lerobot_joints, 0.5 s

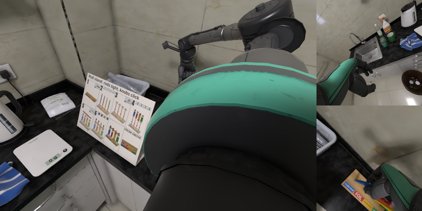R joints 26 108 -57 71 103 -57 57, 250 -745 1022, -2 34 -94, 4 -94 -34, 4, tips 15 33 124, 16 59 125, 7 45 63, -10 43 56, -22 42 51. L joints 38 91 -18 136 74 -81 54, 386 300 1181, -1 0 -100, -99 -14 1, 30, tips 15 -24 125, 24 -69 126, 6 -69 126, -10 -41 66, -21 -39 59. Torso joints 363. Base. Head -63 38. Camera 50 -77 1433, 34 -70 -63, -89 -45 2
{"right_j1.pos": 25.8, "right_j2.pos": 107.9, "right_j3.pos": -57.3, "right_j4.pos": 70.6, "right_j5.pos": 102.5, "right_j6.pos": -57.2, "right_j7.pos": 57.4, "right_grip.pos": 4, "right_thumb_x.pos": 14.9, "right_thumb_y.pos": 33.3, "right_thumb_z.pos": 124.3, "right_index_x.pos": 15.7, "right_index_y.pos": 59.1, "right_index_z.pos": 125.4, "right_middle_x.pos": 6.9, "right_middle_y.pos": 45.4, "right_middle_z.pos": 63.0, "right_ring_x.pos": -10.4, "right_ring_y.pos": 43.3, "right_ring_z.pos": 55.7, "right_little_x.pos": -21.7, "right_little_y.pos": 41.6, "right_little_z.pos": 50.8, "left_j1.pos": 37.8, "left_j2.pos": 90.7, "left_j3.pos": -17.7, "left_j4.pos": 135.8, "left_j5.pos": 74.1, "left_j6.pos": -80.9, "left_j7.pos": 54.0, "left_grip.pos": 32, "left_thumb_x.pos": 14.7, "left_thumb_y.pos": -24.1, "left_thumb_z.pos": 124.6, "left_index_x.pos": 24.2, "left_index_y.pos": -69.4, "left_index_z.pos": 125.9, "left_middle_x.pos": 6.0, "left_middle_y.pos": -69.3, "left_middle_z.pos": 125.6, "left_ring_x.pos": -10.3, "left_ring_y.pos": -40.5, "left_ring_z.pos": 66.4, "left_little_x.pos": -21.2, "left_little_y.pos": -39.3, "left_little_z.pos": 59.3, "t1.pos": 363.4, "forward.pos": 0.0, "left.pos": 0.0, "turn_left.pos": 0.0, "pan.pos": -63.1, "tilt.pos": 38.2}

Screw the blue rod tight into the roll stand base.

{"right_j1.pos": 18.3, "right_j2.pos": 100.8, "right_j3.pos": -42.3, "right_j4.pos": 63.8, "right_j5.pos": 95.9, "right_j6.pos": -81.3, "right_j7.pos": 122.2, "right_grip.pos": 0, "right_thumb_x.pos": 17.2, "right_thumb_y.pos": 44.1, "right_thumb_z.pos": 121.3, "right_index_x.pos": 17.4, "right_index_y.pos": 48.5, "right_index_z.pos": 121.9, "right_middle_x.pos": 6.9, "right_middle_y.pos": 45.5, "right_middle_z.pos": 63.1, "right_ring_x.pos": -10.2, "right_ring_y.pos": 42.9, "right_ring_z.pos": 55.8, "right_little_x.pos": -21.3, "right_little_y.pos": 41.6, "right_little_z.pos": 50.9, "left_j1.pos": 37.8, "left_j2.pos": 90.3, "left_j3.pos": -17.7, "left_j4.pos": 135.7, "left_j5.pos": 73.9, "left_j6.pos": -81.2, "left_j7.pos": 54.0, "left_grip.pos": 31, "left_thumb_x.pos": 14.8, "left_thumb_y.pos": -23.8, "left_thumb_z.pos": 124.5, "left_index_x.pos": 24.2, "left_index_y.pos": -68.7, "left_index_z.pos": 125.9, "left_middle_x.pos": 6.0, "left_middle_y.pos": -69.3, "left_middle_z.pos": 125.5, "left_ring_x.pos": -10.3, "left_ring_y.pos": -40.6, "left_ring_z.pos": 66.5, "left_little_x.pos": -21.6, "left_little_y.pos": -39.3, "left_little_z.pos": 58.6, "t1.pos": 363.5, "forward.pos": 0.1, "left.pos": 0.0, "turn_left.pos": 0.0, "pan.pos": -63.0, "tilt.pos": 38.2}
